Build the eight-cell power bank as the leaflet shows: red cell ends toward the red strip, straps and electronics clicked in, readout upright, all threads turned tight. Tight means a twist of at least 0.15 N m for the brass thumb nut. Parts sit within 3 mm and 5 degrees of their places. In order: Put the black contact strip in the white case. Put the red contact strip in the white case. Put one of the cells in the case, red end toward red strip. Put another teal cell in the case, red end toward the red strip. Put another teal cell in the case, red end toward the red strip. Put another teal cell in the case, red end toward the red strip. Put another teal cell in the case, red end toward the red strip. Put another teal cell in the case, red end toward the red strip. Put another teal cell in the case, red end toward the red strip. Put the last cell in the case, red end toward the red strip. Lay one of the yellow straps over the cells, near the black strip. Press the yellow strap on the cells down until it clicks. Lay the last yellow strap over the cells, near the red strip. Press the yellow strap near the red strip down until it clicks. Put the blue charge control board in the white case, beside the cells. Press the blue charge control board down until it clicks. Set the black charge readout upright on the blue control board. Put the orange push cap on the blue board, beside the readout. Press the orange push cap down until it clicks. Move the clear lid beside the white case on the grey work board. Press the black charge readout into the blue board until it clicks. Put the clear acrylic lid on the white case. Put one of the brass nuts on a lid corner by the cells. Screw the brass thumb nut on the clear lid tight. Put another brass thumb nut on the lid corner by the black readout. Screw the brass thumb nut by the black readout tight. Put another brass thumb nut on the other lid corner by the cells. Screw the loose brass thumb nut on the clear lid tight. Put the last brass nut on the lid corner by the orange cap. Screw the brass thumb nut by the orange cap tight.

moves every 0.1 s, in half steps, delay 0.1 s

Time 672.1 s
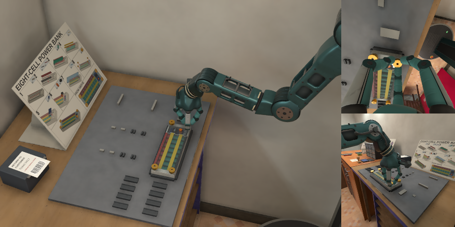C543 R514802557500600500582500443016t500483652i513507652m485509652e590750523

Ri490488493m508491495
R498500502500502500500i490488493m508491495
R498502500500504500500i490488493m508491495
R500504500500512500500i490488493m508491495
R500506500502524500500i490488493m508491495
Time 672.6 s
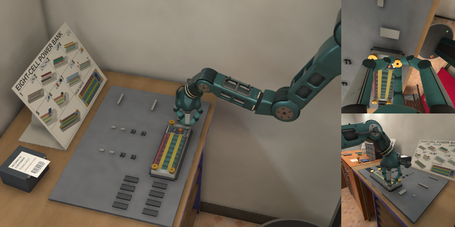C543 R514802556500600499582499442016t500483652i513507652m485508652e589750523

R500504498500556500500i490488494m508491495
R500502498500592500500i490488494m509491495
R500502500500616500500i491488494m509491495
R500502500500622498500i491488493m509491495
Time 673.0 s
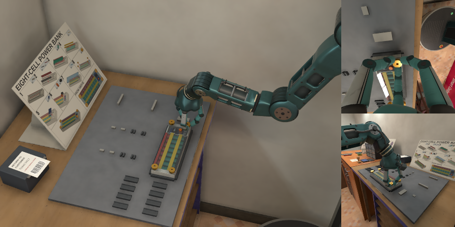C543 R514803556500600499554500416016t500483652i512507652m485509652e586749522

R498502500500622498500i491488493m509491495
R498502500500624498500i491488493m509491494
R498502502500624500500i491488493m509491494
R498502502500622500500i491488493m509491494
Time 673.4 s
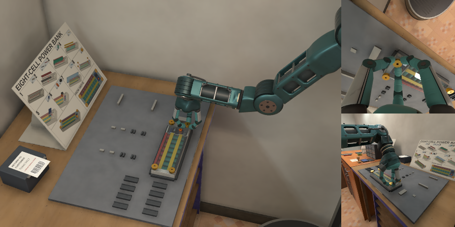C543 R514803556500600500469500405016t500483652i512507652m485509652e572741524

R500500502500622500500i490488493m508491495
R500500502498624500500i490488493m508491495
R500502502498624500500i490488493m508491495
R500500502498622502500i490488493m508491495
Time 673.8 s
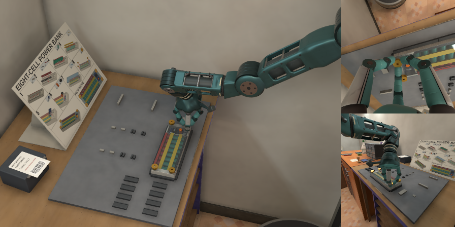C543 R513803556499600500407499464016t500483652i513507652m485509652e558727531

R502500502498620502500i490488493m508491495
R502500502498618502500i490488493m509491495
R502500502498614500500i490488493m508491495
R500500502498610500500i490488493m508491495
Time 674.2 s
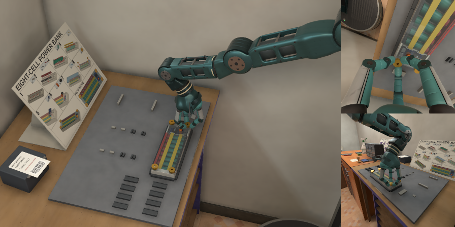C543 R513803556500600501411499546016t500483652i513507652m485509652e552714541

R500502502498610502500i490488493m508491495
R502502502497616504500i490488493m508491495
R502500502499622504500i490488493m508491495
R502500502500624502500i490488493m508491495
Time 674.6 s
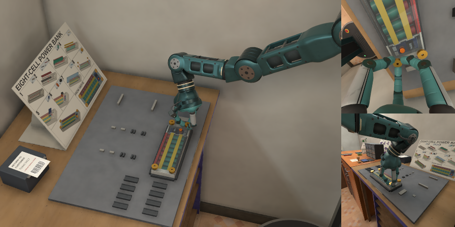C543 R513803556501600501472500596016t500483652i513507652m485508652e564728542

R502502502500626502500i490488493m508491495
R502502502500626502500i490488493m508491495
R502500500501624504500i490488493m508491495
R502500500501624504500i490488493m508491495
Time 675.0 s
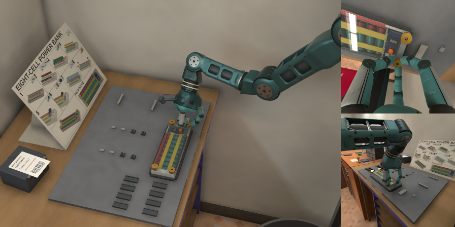C543 R513803557502600500557499582016t500483652i513507652m486508652e579741537

R502500500502624502500i490488493m508491495
R502500500502618502500i490488493m508491495
R500500500502604502500i491488493m508491495
R500500500501564504500i491488493m508491495
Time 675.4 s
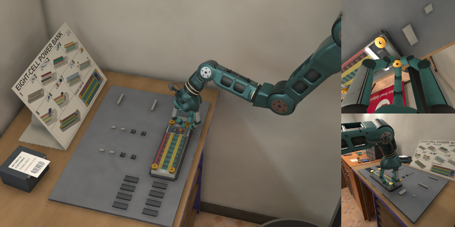C543 R514803557502600499600498509015t500483652i512507652m486508652e589749528

Ri491488493m508491495
R498500500502504502500i491488493m508491495
Ri491488493m508491495
Ri491488493m508490495
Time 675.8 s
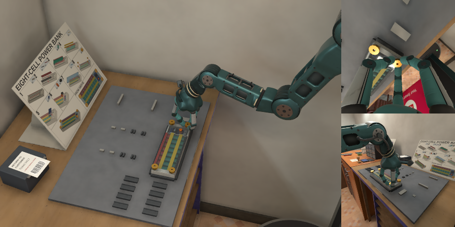C543 R514803557500600499598500481015t500483652i512507652m485508652e591750525

R498500500500498500500t500508497i493492496m506493497
R498500500500488500500t500502499i498497499m502498499
R498500500500468500500t500499500i501500500m499500500
R500500500500432500500t500499500m499501500
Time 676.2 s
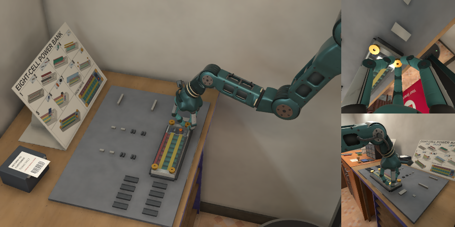C543 R514803556500600500599500484016t500483652i513507652m485509652e591750526

R498500500500400500500t500498500i501501500m498501500
R498500500500384500500t500498500i502501500m497501500
R498498500500378500500t500498499i502501499
R498498500500376502500
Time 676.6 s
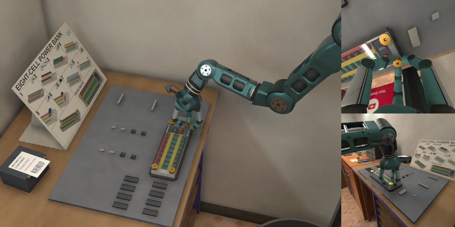C543 R514803556501600500589499545021t500480652i515509653m483510652e586747531

R498498502498376502500t500500499
R500500502498378500500t500501500
R498498502500376500500i502501500
R498500500500376500500t500500501
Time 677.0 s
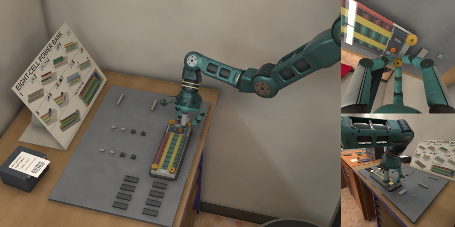C543 R514803557500600500521500598024t500479651i517510652m482510652e573737540

R498498498500378500500t500499501m499500500
R500498498500378500500
R500500498500380500500
R503498496500388500500
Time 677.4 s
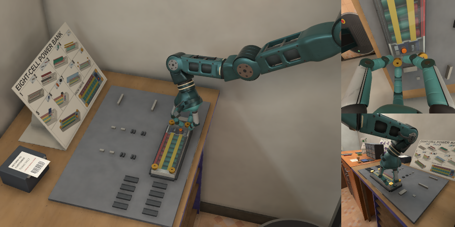C543 R513803557499600500438499578026t500479653i518511652m482511652e558721543

R503498496500398498500
R503502496500402498500e498520463
R500500500500402498500
R502502498500398500500
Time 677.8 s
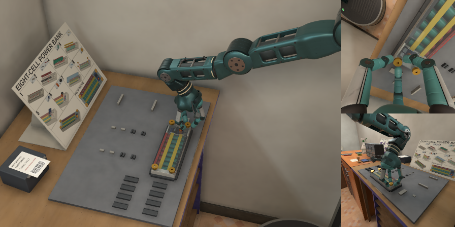C543 R513802556499600500401499513026t500478653i518511652m481511652e551715538

R502502498500390500500
R502502498502382500500
R502500500502378500500
R502500498502378500500
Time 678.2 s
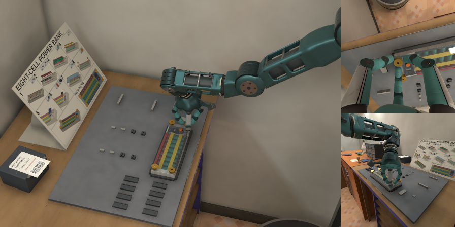C543 R513803556499600499421499439026t500478653i518511652m481511652e562731528

R502500498500378500500
R502500500500378500500
R502500500500376500500
R502500500500376502500
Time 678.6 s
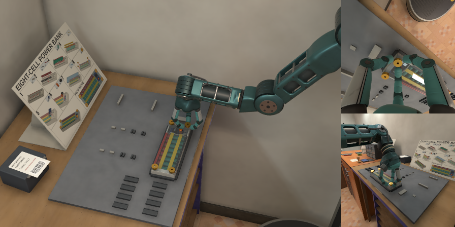C543 R513803556500600499497499400026t500478653i518511652m481511652e577743523

R502500500500382502500
R500500502502390502500
R498500502502426502500
R500500502500468502500
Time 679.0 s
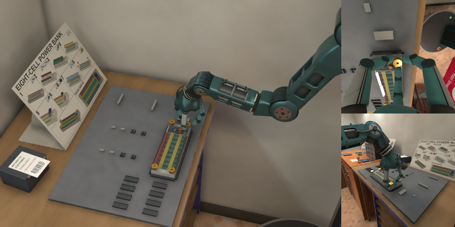C543 R514803556501600500573499432026t500478653i518511652m481511652e588749523

hold
R500500500500500500500
R500500500t500502500m501499500
R500500500500502500500t500505500i495497501m504498500
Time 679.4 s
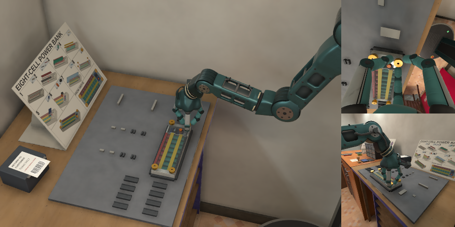C543 R513803556500600500582500443026t500478653i518511652m481511652e590750523

R502502500500504500500t500505500i492495500
R500500500500510500500t500505500i496498500m504498500
R500500500500520500500i499500500m504498500
R500502498500554498500t500504498i495497497m504498498
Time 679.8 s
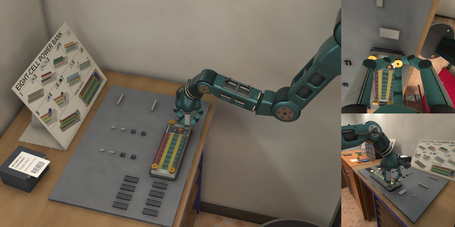C543 R514803556500600500580500440019t500483653i515508653m484509653e590750523

R500502498498590498500t500507496i489494494m509495495
R500500500500614500500t500509495i488493494m510494494
R498500500500622500500t500510495i488493494m510494494
R498500500500624498500t500511495i488493494m512493494
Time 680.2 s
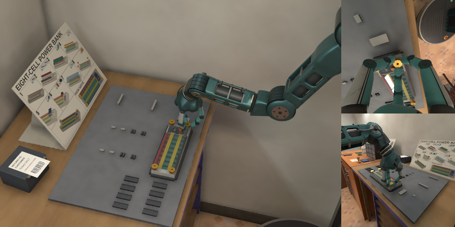C543 R514803556500600499536499407016t500483652i514508652m485508652e584747522

R498498502500622498500i487492493m512493493
R498498502500622500500
R498498502500622500500
R500498502500624498500
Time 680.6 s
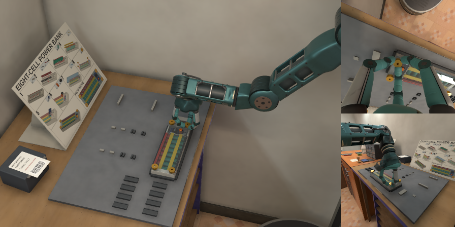C543 R514803556500600499451499413016t500483652i514508652m486508652e569738525

R500498502500624498500
R500498502500624500500
R500498502498624502500
R502498502498616502500
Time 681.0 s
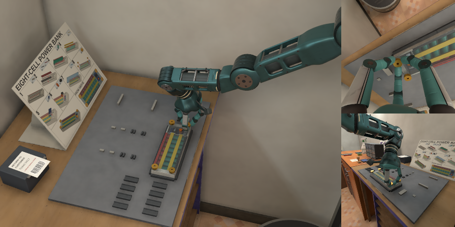C543 R513803556500600501401500483016t500483652i514508652m486508652e555722533

R502498500498608502500
R500498502498606500500e525516531
R500498502498610500500
R500498502498614502500
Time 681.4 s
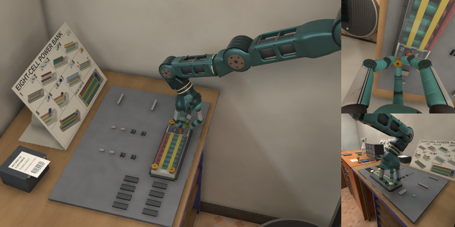C543 R513803556500600501419500559016t500484652i514508652m486508651e553715542

R502498500499620504500
R502498500499622504500
R502498500500624502500
R500498500500626502500
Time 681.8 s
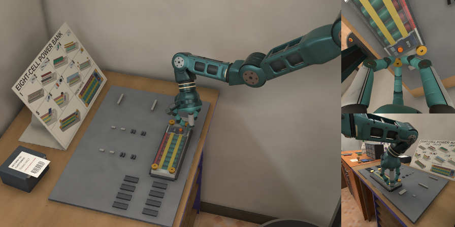C543 R513803556501600501489499599016t500483652i514508652m486508651e567732541

R500498500499626504500i487491492m511493494
R502498500499626504500i487491492m511493494
R500498498501624504500i488491492m511493494
R500498498502624502500i488491493m510493494
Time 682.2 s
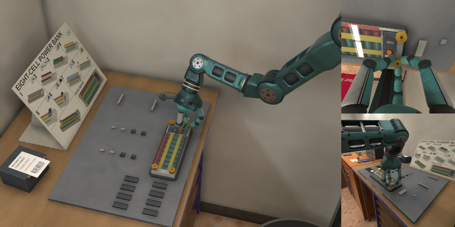C543 R514803557502600500570499571016t500483652i513508652m486508651e582744535

R500498498502620502500t500512494i488491493m510493494
R500498500502610502500i488491493m510493494
R498498500501572504500i488491493m510493494
R498496500501530504500i488491493m510493494
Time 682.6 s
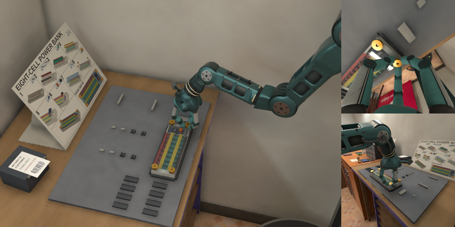C543 R514803556502600499600498495015t500483652i513508652m486508651e590749527

Rt500510496i490492495m508494496
Rt500509496i492493495m507495496
Ri492493495m506495496
R498498500i492493495m507494496
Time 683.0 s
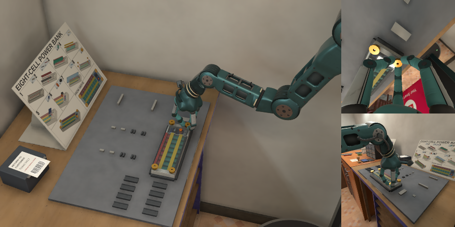C543 R514803556500600499598500482016t500483652i514508652m486508652e591750525

R498498500502496500500t500505498i496496498m504497498
R498498500500484500500t500501500i499499500m501500500
R500498500500460500500t500499500i501500500m499500500
R500498500500424500500t500498500i501500500m499501500
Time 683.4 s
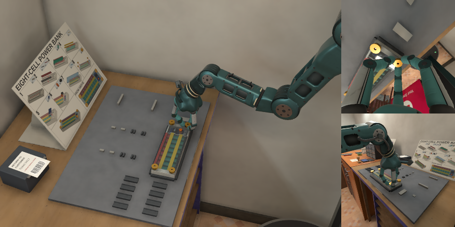C543 R514803556500600500599500490018t500483653i515509653m485509652e590750526

R500500500500394500500t500498499i501501499m498501499
R500500500498380500500t500498500i502501500m497501500
R500500502500378500500t500497500i503501500
R498498502500376502500t500498500i502501500
